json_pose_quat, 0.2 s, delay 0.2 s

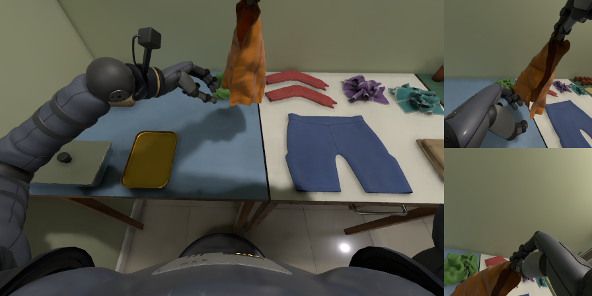R 559 -60 382, 38 -20 -91, 80 -42 42, 0, tips 15 38 126, 24 48 125, 6 50 126, -10 43 56, -22 42 51. L 485 24 206, -4 -78 -62, -100 5 -1, 29, tips 15 -25 124, 24 -69 125, 6 -69 125, -10 -40 66, -21 -39 60. Base. Head 0 57. Camera 120 0 515, 54 0 -84, 0 -100 0
{"right": {"position": [0.559, -0.060, 0.382], "rotation": [0.186, 0.836, 0.503, 0.113], "gripper": 0.000, "thumb": [0.015, 0.038, 0.126], "index": [0.024, 0.048, 0.125], "middle": [0.006, 0.050, 0.126], "ring": [-0.010, 0.043, 0.056], "little": [-0.022, 0.042, 0.051]}, "left": {"position": [0.485, 0.024, 0.206], "rotation": [0.313, 0.618, -0.654, 0.303], "gripper": 0.029, "thumb": [0.015, -0.025, 0.124], "index": [0.024, -0.069, 0.125], "middle": [0.006, -0.069, 0.125], "ring": [-0.010, -0.040, 0.066], "little": [-0.021, -0.039, 0.060]}, "base": [0.000, 0.000, 0.000], "head": [-0.001, 1.000]}

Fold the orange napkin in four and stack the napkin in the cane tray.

{"right": {"rotation": [0.185, 0.836, 0.504, 0.114], "thumb": [0.017, 0.059, 0.118], "index": [0.021, 0.039, 0.121], "middle": [0.005, 0.042, 0.122], "ring": [-0.011, 0.043, 0.056], "little": [-0.021, 0.041, 0.051]}, "left": {"position": [0.486, 0.013, 0.210], "rotation": [0.328, 0.625, -0.630, 0.325], "gripper": 0.030, "thumb": [0.015, -0.024, 0.124], "little": [-0.020, -0.039, 0.059]}}
